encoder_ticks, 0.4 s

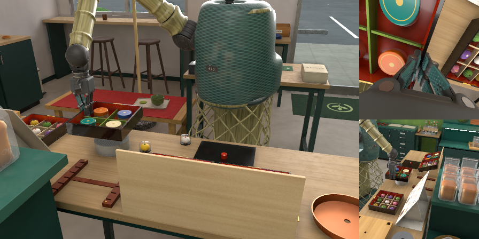R joints 142 25 12 109 -42 -42 6, 704 -299 965, -1 1 -100, 36 -93 -1, 6. Torso joints 639. Base. Camera 1440 684 1460, -74 -52 -42, -57 82 -1
3658,2336,2181,3290,1571,1567,2120,6,639,0,0,2048

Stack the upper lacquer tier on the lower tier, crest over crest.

3687,2345,2058,3227,1695,1562,1931,0,639,0,0,2048
